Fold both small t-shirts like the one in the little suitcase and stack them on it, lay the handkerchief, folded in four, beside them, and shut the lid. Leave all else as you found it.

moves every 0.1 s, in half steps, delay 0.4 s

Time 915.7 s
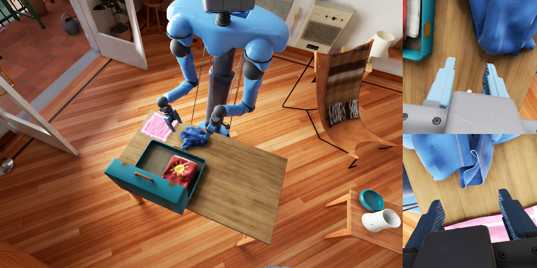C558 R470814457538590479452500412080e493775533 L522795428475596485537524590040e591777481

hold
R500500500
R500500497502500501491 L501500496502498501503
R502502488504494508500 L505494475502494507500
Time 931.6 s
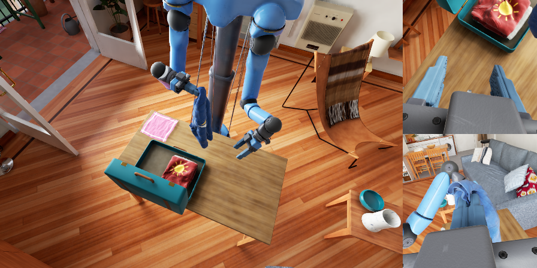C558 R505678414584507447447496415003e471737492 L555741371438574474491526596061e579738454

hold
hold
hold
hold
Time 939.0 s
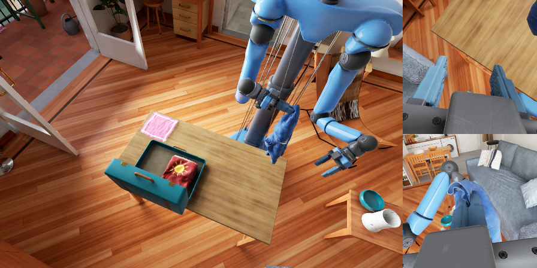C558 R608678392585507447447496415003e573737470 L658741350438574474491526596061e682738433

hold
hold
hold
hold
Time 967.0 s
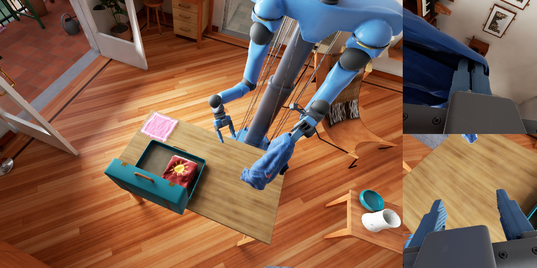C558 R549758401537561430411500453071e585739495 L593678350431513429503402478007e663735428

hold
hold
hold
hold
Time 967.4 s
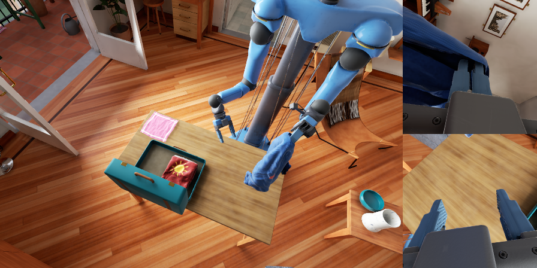C558 R549758401537561430411500454071e585739495 L593678350431513429503402478007e663735428

hold
hold
hold
hold
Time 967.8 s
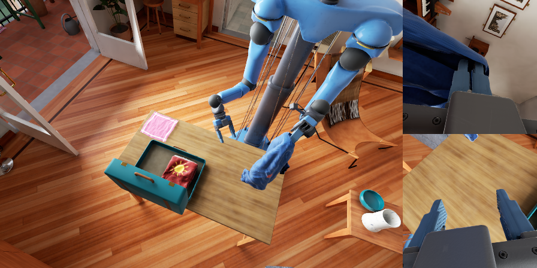C558 R549758401537561430411500454071e585739495 L593678350431513429503402478007e663735428

hold
hold
hold
hold
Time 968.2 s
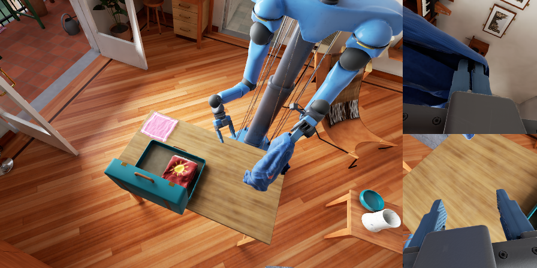C558 R549758401537561430411500454071e585739495 L593678350431513429503402478007e663735428

hold
hold
hold
hold
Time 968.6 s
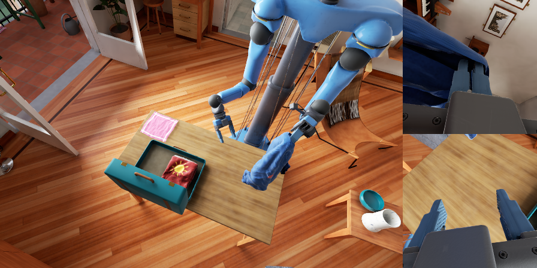C558 R549758401537561430411500454071e585739495 L593678350431513429503402478007e663735428

hold
hold
hold
hold
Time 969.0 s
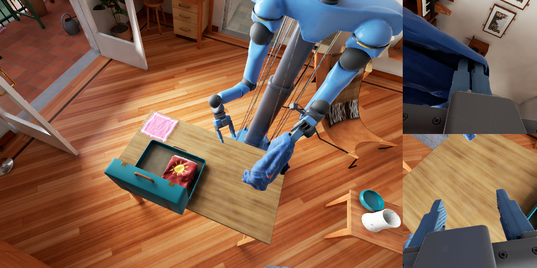C558 R549758401537561430411500454071e585739495 L593678350431513429503402478007e663735428

hold
hold
hold
hold
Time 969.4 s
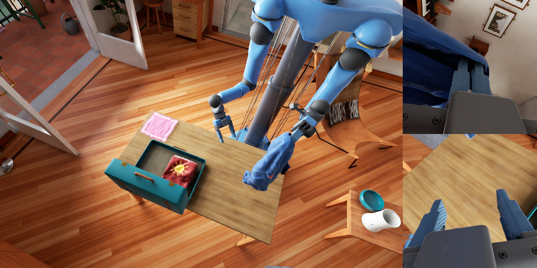C558 R549758401537561430411500454071e585739495 L593678350431513429503402478007e663735428

hold
hold
hold
hold
R504496498500500500497
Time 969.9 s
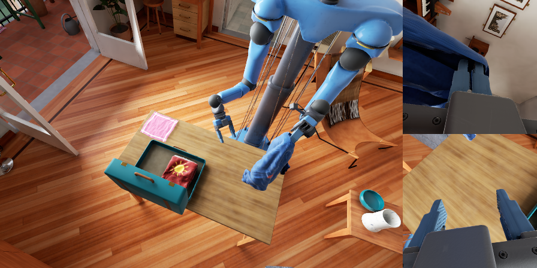C558 R549758401537561430411500454071e585739495 L593678350431513429503402478007e663735428

R525482495494502498500
R546468492487504494500
R556462490484506491500
R557460491482506490500
R557460491482506493496 L502498501
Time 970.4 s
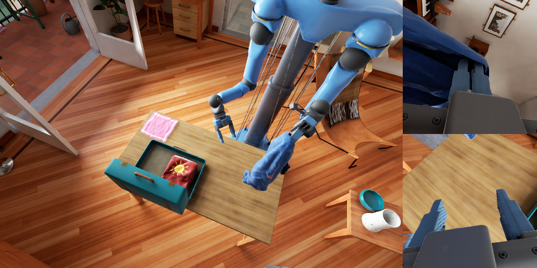C558 R550758401537561430411500453071e585739495 L593678350431513429503402478007e663735428

R556462490482504493495
R555462491484504491500
R555462491484506491500
R556462490482506493500
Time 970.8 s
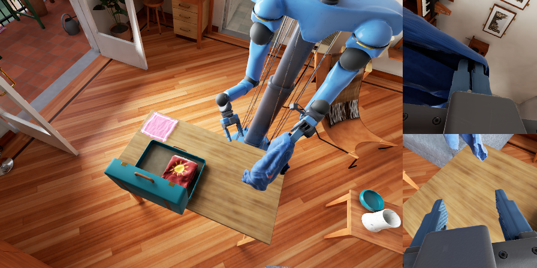C558 R561750398537551422410500457068e591738503 L593678350431513429503402478007e663735428

R552464491484504491500
R531476497490502494500
R510492501496500499497
hold
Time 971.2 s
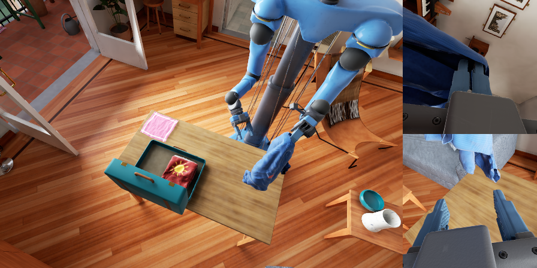C558 R573742396536539415408500461063e593735513 L593678350431513429503402478007e662735428

hold
hold
hold
hold
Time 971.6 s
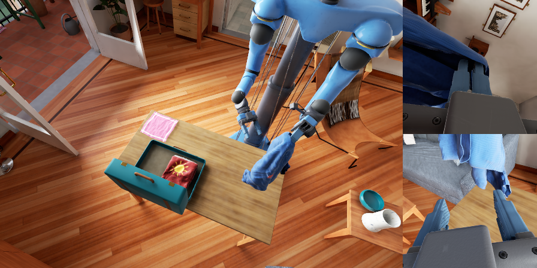C558 R581737395535531412407500463063e592733518 L593678350431513429503402478007e662735428

hold
hold
hold
hold
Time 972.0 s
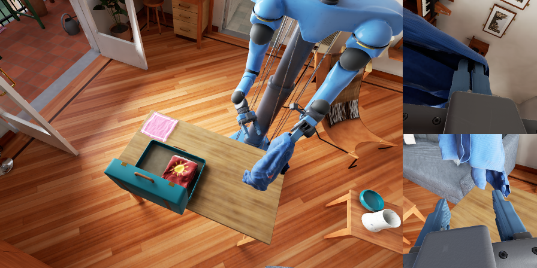C558 R580737395535531412407500463060e592733518 L593678350431513429503402478007e662735428

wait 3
R511498475497496497494
R520496451493490496489
R521496444493488496500
R521496444493490496482
R522496446493490496500
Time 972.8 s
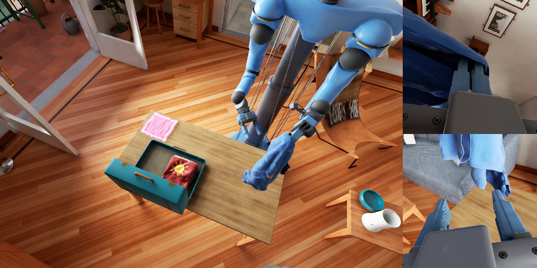C558 R581737394536531412407500463060e592733518 L593678350431513429503402478007e662735428

R523496448493488496486
R523494448491488495500
R521494450491490495500
R519500459
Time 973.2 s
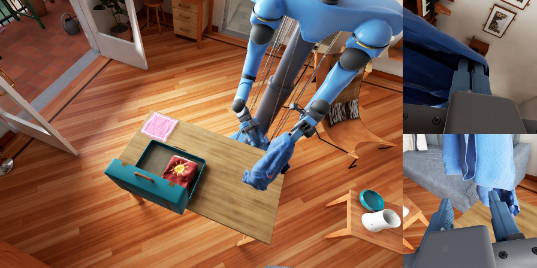C558 R586736381544524413411500455043e586737508 L593678350431514429503402478007e662735428

R517504467500498500500
R516504472
R518504473
R519504474
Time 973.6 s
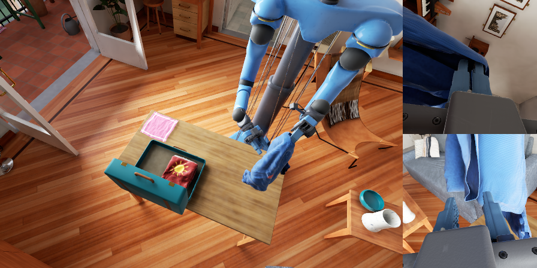C558 R590735370551517416415500448036e581739496 L593678350431513429503402478007e662735428

R518504473
R516504472
R518506473
R511502483
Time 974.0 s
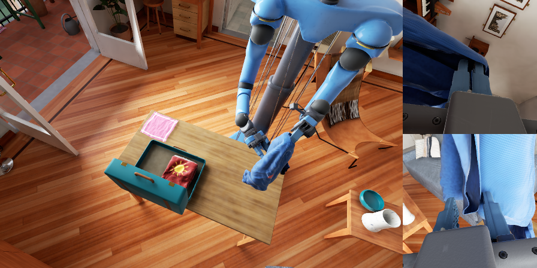C558 R594736363552518416415500447036e579739490 L593678350431513429503402478007e662735428

hold
hold
hold
hold
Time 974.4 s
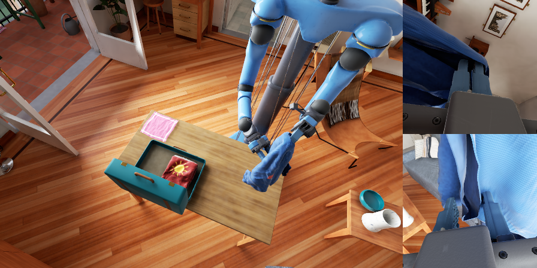C558 R598738357552518416415500447036e578739485 L593678350431513429503402478007e662735428

hold
R500500500
hold
hold
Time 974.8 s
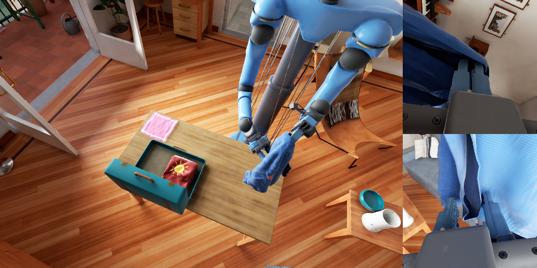C558 R598737357552518416415500448036e578739485 L593678350431513429503402478007e662735428

hold
hold
hold
hold
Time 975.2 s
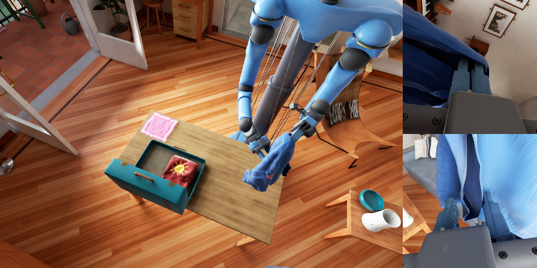C558 R598737357552518416415500448036e578739485 L593678350431513429503402478007e662735428

hold
hold
hold
hold
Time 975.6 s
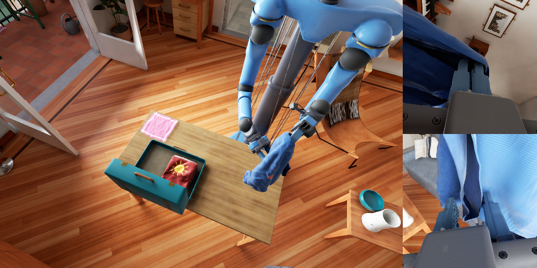C558 R598737357552518416415500448036e578739485 L593678350431513429503402478007e662735428

hold
hold
hold
hold
hold
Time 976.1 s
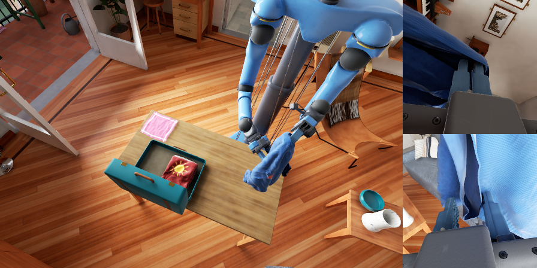C558 R598737357552518416415500448036e578739485 L593678350431513429503402478007e662735428

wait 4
R500502500500500500493
R500504500500500500485
R499502502
hold
hold
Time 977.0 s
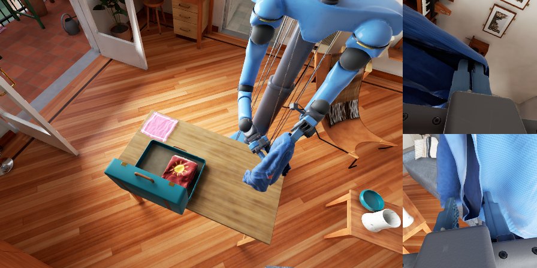C558 R598738357552518416415500448036e578739485 L593678350431513429503402478007e662735428

R502498501500500500490
R502498501500500500490
R499500502
hold
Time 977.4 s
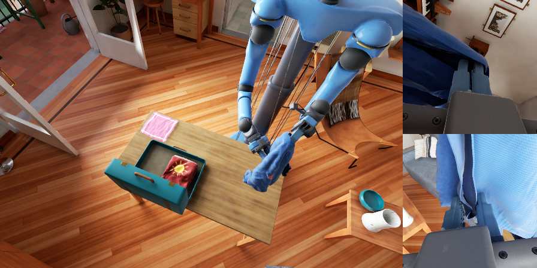C558 R598738357552518416415500448021e578739485 L593678350431513429503402478007e662735428

hold
R502500501500500500495
R502500501500500500495
hold
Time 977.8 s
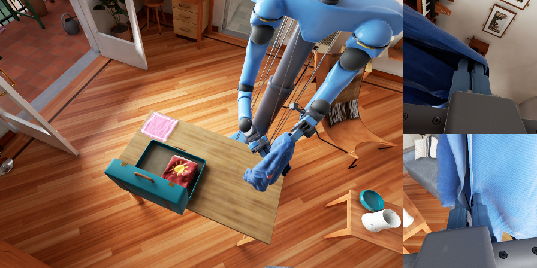C558 R598738357552518416415500448011e578739485 L593678350431513429503402478007e662735428

hold
hold
hold
hold
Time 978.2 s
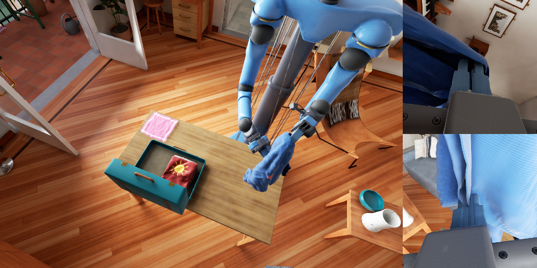C558 R598738357552518416415500448003e578739485 L593678350431513429503402478007e662735428

hold
hold
hold
hold
hold
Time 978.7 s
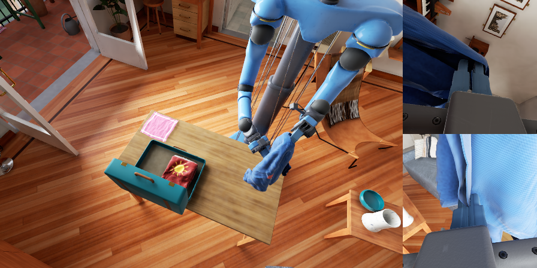C558 R598738357552518416415500448003e578739485 L593678350431513429503402478007e662735428

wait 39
R499498502
hold
hold
hold
hold
hold
hold
hold
R487490512505506494500 L505504497502498494500
R472480524513514488500 L510508495505496491500
R466478528514516486500 L512510495505496491500
R466476528514516486500 L512510495503494490500
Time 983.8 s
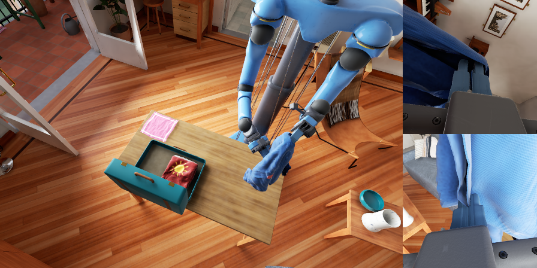C558 R598738358552518416415500448003e578739485 L593678350431513429503402478007e662735428

R468478528514516486500 L511510493503494490500
R470478527514516486500 L511510493506494490500
R470478527516514484500 L512510492506494490500
R468478525514514486500 L511510493505496491500
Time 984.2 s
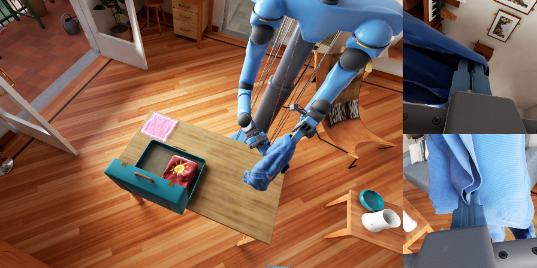C558 R593735362546520414411510455003e579739490 L595680349433519428499403475007e662735427

R468478523514516486500 L512512492503494490500
R469474518513514490500 L512512492505494488500
R468474507511502517500 L511514493509496489500
R469474497508488546500 L511518493512494492500
